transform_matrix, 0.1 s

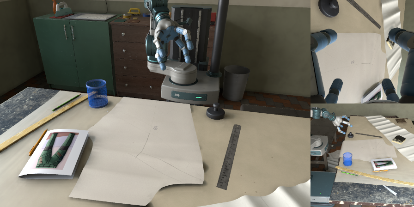R 401 -3 219, 64 42 -64, 73 -58 36, 122, tips 0 -69 157, 72 0 158, 0 72 158, -72 0 158. Camera 1291 112 512, -85 -19 -49, -22 98 1
matrix: 0.221 0.732 0.644 0.401 0.698 -0.580 0.420 -0.003 0.681 0.357 -0.640 0.219; gripper: 0.122; thumb: 0.000 -0.069 0.157; index: 0.072 0.000 0.158; middle: 0.000 0.072 0.158; ring: -0.072 0.000 0.158

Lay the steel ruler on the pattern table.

matrix: 0.185 0.734 0.653 0.428 0.865 -0.437 0.245 0.024 0.466 0.520 -0.716 0.205; gripper: 0.101; thumb: 0.000 -0.057 0.157; index: 0.060 0.000 0.158; middle: 0.000 0.060 0.158; ring: -0.060 0.000 0.158
